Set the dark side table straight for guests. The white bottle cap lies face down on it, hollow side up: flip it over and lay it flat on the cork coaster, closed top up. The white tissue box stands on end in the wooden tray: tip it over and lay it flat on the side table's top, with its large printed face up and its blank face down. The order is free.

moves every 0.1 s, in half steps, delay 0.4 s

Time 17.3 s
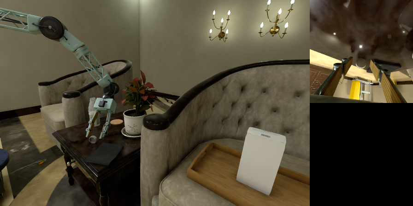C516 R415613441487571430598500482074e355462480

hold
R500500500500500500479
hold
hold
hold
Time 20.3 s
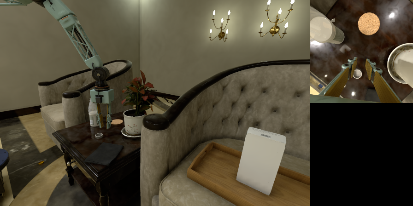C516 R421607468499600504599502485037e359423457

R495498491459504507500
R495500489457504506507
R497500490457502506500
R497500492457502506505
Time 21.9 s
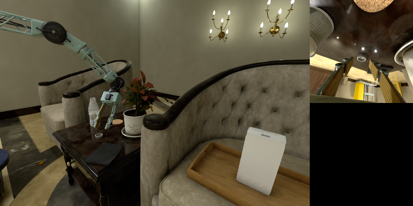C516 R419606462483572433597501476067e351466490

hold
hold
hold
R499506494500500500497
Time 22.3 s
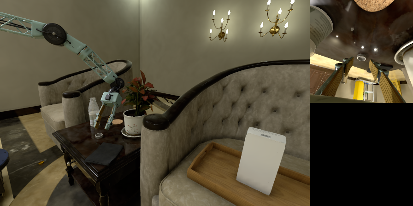C516 R419606462483571431597500476067e350467490

R498514488500500500494
R495526475
R494530471
R494530471
R495522479
R496514487
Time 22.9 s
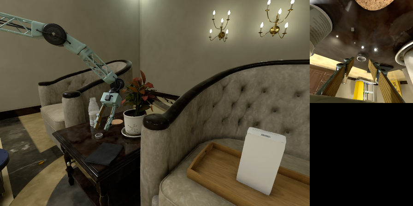C516 R418608461483571431597500476061e350468489

R499508494500500500497
hold
R500500498
hold
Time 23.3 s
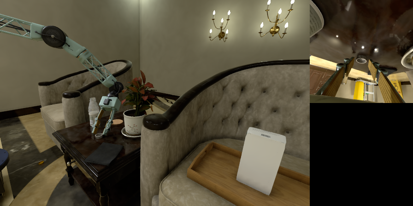C516 R417613455483571431597500476061e351472486

R500500500500500500478
hold
hold
hold
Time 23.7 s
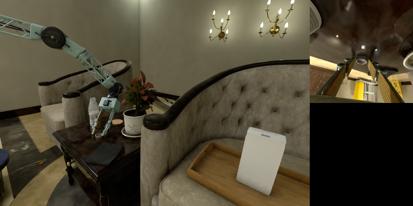C516 R417614454483571431597500476058e351472486

R500496500
R500488500
R500482500
R500480500
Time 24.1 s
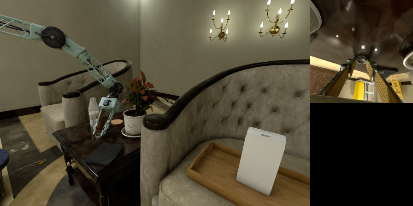C516 R417614454483571431597500476043e351473486

R500486500
R500490500
hold
hold
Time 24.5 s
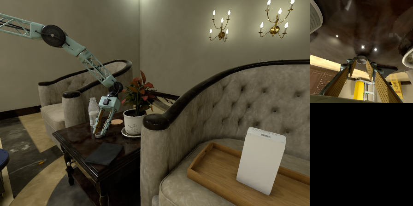C516 R417612454483571431597500476043e352468486

hold
R501500496506500499500
R501498494517498496500
R499496490527500493500
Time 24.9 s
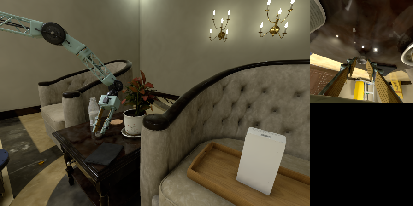C516 R417610454483571431597500476043e352467486

R498494488537500493500
R498494486543502494500
R498492486545502494500
R498494484545502496500
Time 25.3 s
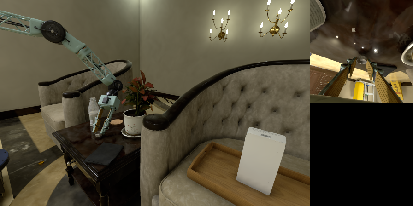C516 R417610453485575435597500477043e354458483

R496494483543500496500
R498496484543500494500
R498496484543502494500
R498496484543502494500
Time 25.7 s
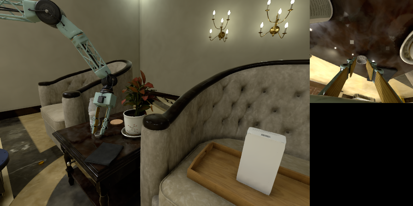C516 R416610451489588453597500478043e357441474

R498498484543500494500
R498500484539500493500
R500500484537500493500
R500498486535500494500
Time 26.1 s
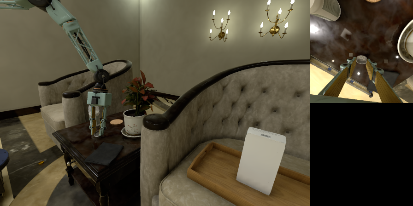C516 R416609448494597478598501478043e360426458

R500500486533500494500
R500502488533500494500
R500504488535500492500
R500504488538500491500
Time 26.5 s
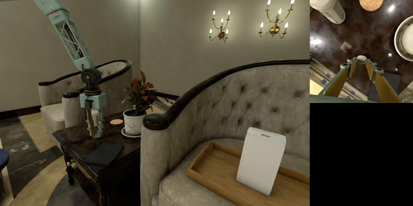C516 R415609444499600506598502479043e360420437

R502504486541500491500
R502502486544500490500
R502502486544500488500
R502504488544500488500
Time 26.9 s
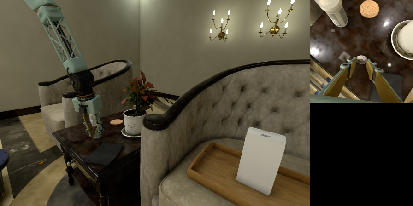C516 R415609442503596526598502480043e360422422

R504506488542500489500
R502508488538500489500
R501510492530502490500
R501514494519502492500
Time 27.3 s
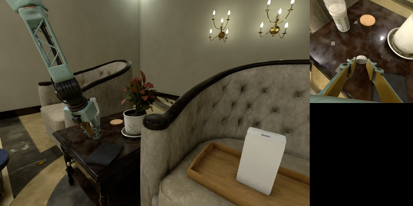C516 R414610440507588547598502481043e359429408

R500516498
R500512500504500499500
hold
R502504500500500500523
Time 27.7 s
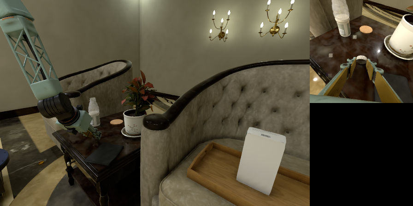C516 R415612437513573567598500481043e356444393

hold
hold
hold
R500498500500500500504
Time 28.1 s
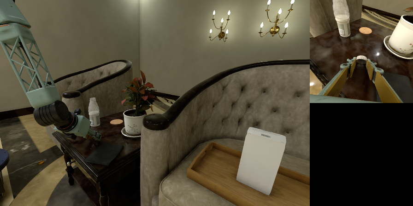C516 R415614437513570570598500481043e356447392

R500494502496500501500
R501486504488500502505
R503478510477500505500
R502472514466500510500
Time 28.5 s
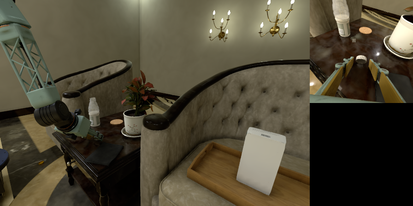C516 R415614437513571570598500481066e356447392

R502476512460500511500
R503484510458498513500
R501494508456498512500
R503496508456498512500
